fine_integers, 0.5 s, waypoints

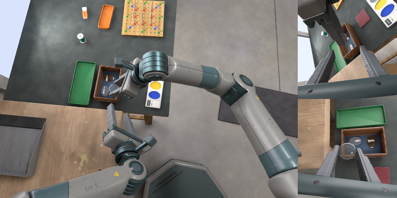R 696 -40 130, 31 48 -82, 64 -75 -20, 43. L 600 -1 170, 76 -23 -61, -65 -36 -67, 64. Camera 438 -23 875, 20 -13 -97, -56 -83 0
69596,-3995,12976,-25477,-8537,-6548,4294,60003,-128,17040,-20463,15595,-11794,6391

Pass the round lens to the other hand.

73369,-3997,11401,-28508,-9737,-2334,3884,59048,1304,15648,-20475,15616,-11762,6391
